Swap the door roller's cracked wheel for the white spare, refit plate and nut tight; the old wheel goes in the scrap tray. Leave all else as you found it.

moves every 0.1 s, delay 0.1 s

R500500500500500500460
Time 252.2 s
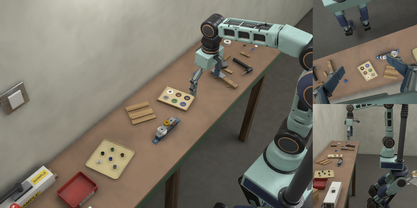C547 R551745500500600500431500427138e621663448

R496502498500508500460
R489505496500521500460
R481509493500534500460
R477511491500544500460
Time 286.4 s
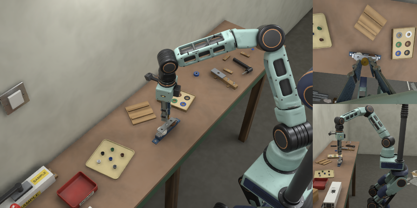C547 R511769484499600500533500595026e598682493

R460506501500549500500
R461514501500548501500
R469529501501539501500
R479542501501527501500e477519503
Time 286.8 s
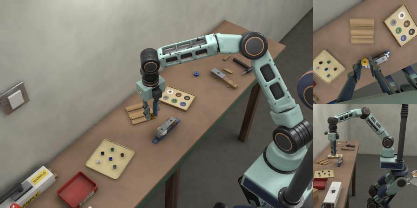C547 R495771484501600499585500553026e582688489

R490542501501513501500
R497535501500504501500
R500523500
R500515500
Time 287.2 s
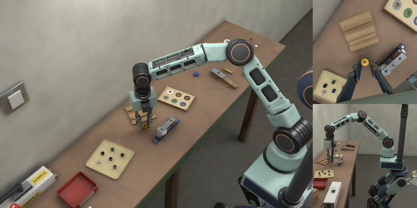C547 R490788484501600500595499530026e574695490

R501506500
hold
hold
R500502500500500500514
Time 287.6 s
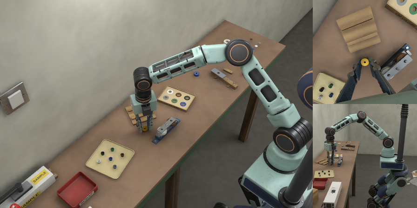C547 R490792484500600500595500530026e574695491

hold
R500501500
hold
hold
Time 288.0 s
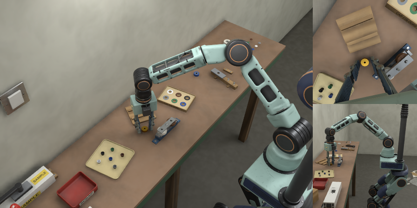C547 R490792484500600500595500530040e574696491

hold
R500486500
R501471500500502500500
R507460500500509500500
R516459499500519500500
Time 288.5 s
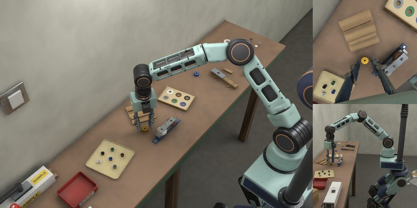C547 R490786484499600500596500529040e575693490

R527472499500533500500
R536489498500545500500
R539498498499550500500
R538501498499547500500
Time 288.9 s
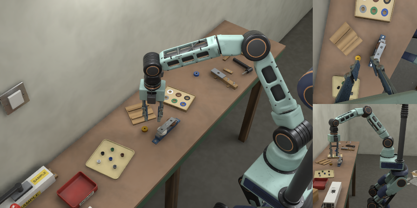C547 R498774484499600500600501492040e586681483

R527510500500534499500
R514519500500519499500
R505523500499508499500
R502519500
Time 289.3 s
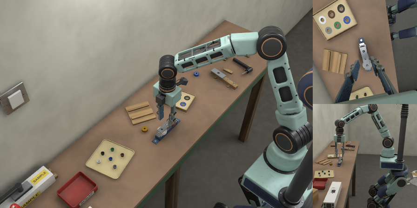C547 R513778483499600501577501436040e594675476

R500511500
hold
hold
R500500500
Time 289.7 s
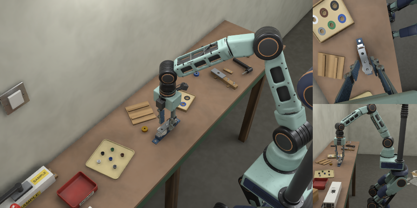C547 R513783483500600500576500435040e592676478

R500500500500500500460
hold
hold
hold
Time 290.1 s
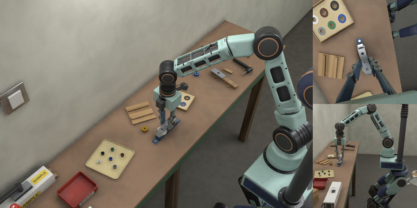C547 R513783483500600500576500435025e593676478

hold
hold
hold
hold
R500491500
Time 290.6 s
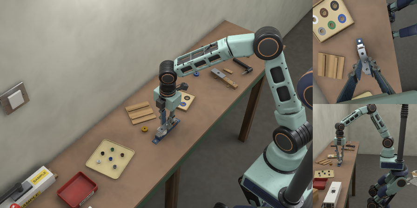C547 R513783483500600500576500435024e593676478

R501482499
R507479495
R514481489
R524491480
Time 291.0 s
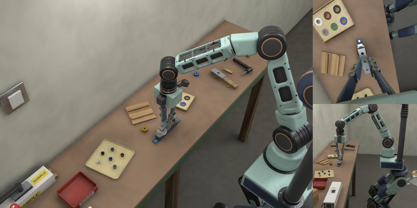C547 R514777482500600500576500435024e595674475

R531504474
R527522478
R518535486500499499500
R508535494e492506512
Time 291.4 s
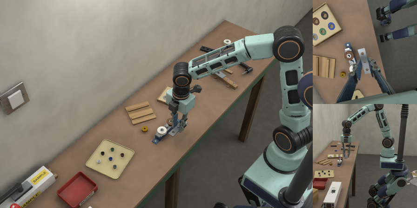C547 R526779473499600500576501435024e603668467

R503529498
R500519500
R499511500
R500506500
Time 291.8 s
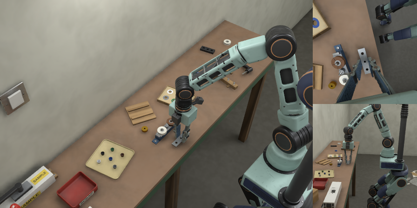C547 R528792472500600500576500435024e599671471

hold
hold
R500501500500500500513
hold
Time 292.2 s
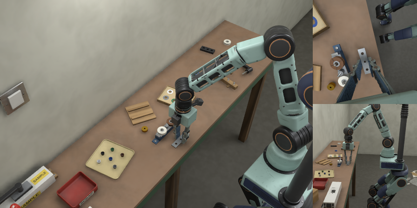C547 R528793472500600500576500435024e599671472

R500501500
hold
hold
hold
R500486500500500500518
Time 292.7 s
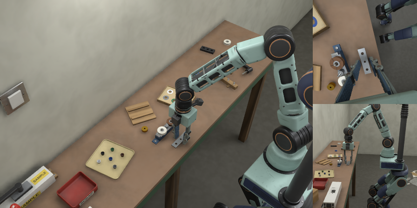C547 R528793472500600500576500435036e599671472

R499470502
R496458509
R490457519
R482473533
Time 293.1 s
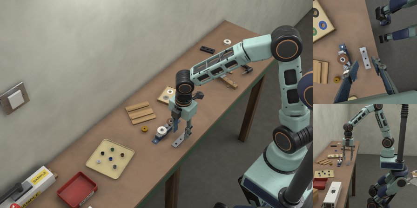C547 R527782473500600500576500435055e603669468

R477492542
R482513534
R491525517
R497527505
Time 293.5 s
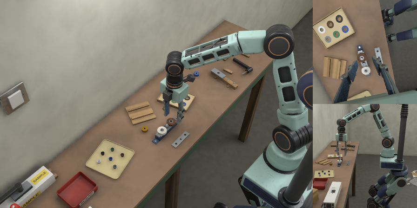C547 R519777488501600499576499435055e599673476

R499523502
R500513501
R500504500
hold
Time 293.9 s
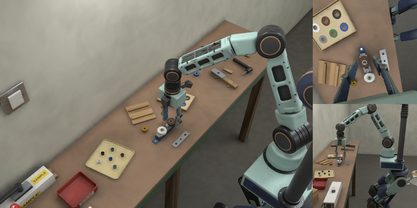C547 R518786489501600500576499435055e595676480

hold
R500500499500500500460
R500500499500500500460
R500500500500500500460
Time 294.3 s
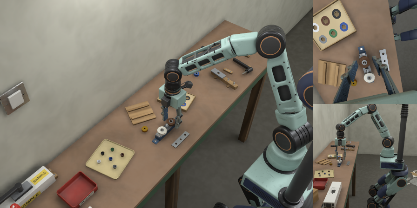C547 R518787489500600500576500435052e595675480

R500500500500500500460
R501500500500500500460
hold
hold
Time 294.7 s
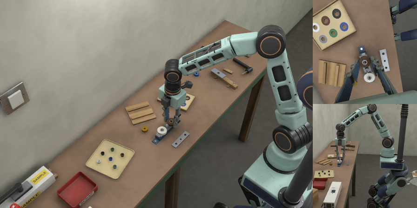C547 R518787489500600500576500435039e595675479

hold
R500489500
R500478499
R499470498
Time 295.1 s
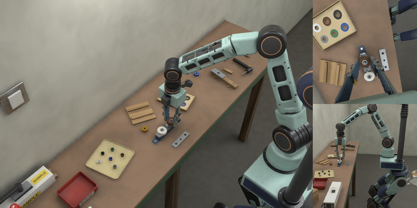C547 R518783489500600500576500435039e596675479

R496469496500502501500
R483471486500505502500
R471476475499508503500
R462487467499510504500
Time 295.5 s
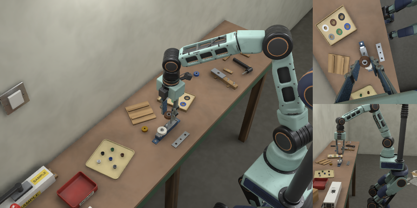C547 R513771485498600500573502431039e598672475

R459496465499512506500
R458500464498512506500
R459500464498512506500e477510498
R458500464498512506500
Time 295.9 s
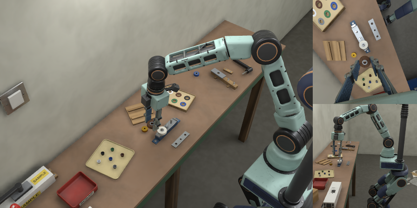C547 R496768469491600499559504420039e589675472

R458500465497511507500
R458501464497511507500
R459500464497512506500
R459500464497512506500
